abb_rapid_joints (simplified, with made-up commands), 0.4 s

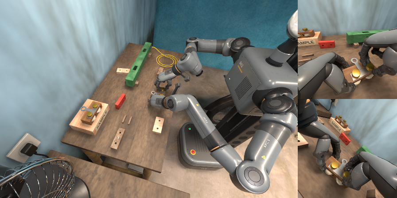R joints 57 47 -58 128 38 -95 81, 518 -28 57, 0 1 -100, 100 2 0, 19, tips 15 30 124, 25 64 124, 6 65 125, -13 41 64. L joints 45 64 -51 125 62 -51 74, 535 42 28, -21 -54 -82, -98 16 14, 43, tips 17 -17 124, 26 -76 125, 6 -76 125, -14 -43 56. Torso joints 552. Base. Camera 608 555 674, -1 -62 -78, -100 -6 6
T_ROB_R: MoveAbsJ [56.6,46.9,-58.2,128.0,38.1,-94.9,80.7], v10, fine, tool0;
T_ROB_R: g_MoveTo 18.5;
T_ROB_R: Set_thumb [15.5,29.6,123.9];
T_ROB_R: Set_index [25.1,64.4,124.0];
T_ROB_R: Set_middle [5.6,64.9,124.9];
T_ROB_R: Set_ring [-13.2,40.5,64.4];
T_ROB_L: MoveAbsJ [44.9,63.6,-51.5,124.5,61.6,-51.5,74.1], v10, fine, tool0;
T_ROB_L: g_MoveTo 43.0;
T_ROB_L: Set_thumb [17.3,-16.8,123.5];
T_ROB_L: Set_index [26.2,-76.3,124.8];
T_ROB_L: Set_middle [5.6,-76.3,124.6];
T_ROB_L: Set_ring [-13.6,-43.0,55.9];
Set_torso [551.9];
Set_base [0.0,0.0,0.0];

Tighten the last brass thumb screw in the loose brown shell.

T_ROB_R: MoveAbsJ [53.9,56.9,-51.3,126.6,61.6,-67.6,30.6], v100, fine, tool0;
T_ROB_R: g_MoveTo 26.1;
T_ROB_R: Set_thumb [15.8,26.0,123.9];
T_ROB_R: Set_index [25.2,67.8,124.2];
T_ROB_R: Set_middle [5.6,68.4,125.1];
T_ROB_R: Set_ring [-13.2,40.6,65.3];
T_ROB_L: MoveAbsJ [44.8,63.7,-51.4,124.5,61.7,-51.4,73.9], v10, fine, tool0;
T_ROB_L: g_MoveTo 28.5;
T_ROB_L: Set_thumb [20.0,-43.0,117.4];
T_ROB_L: Set_index [25.3,-62.4,122.4];
T_ROB_L: Set_middle [5.6,-62.4,120.7];
T_ROB_L: Set_ring [-13.5,-43.0,55.9];
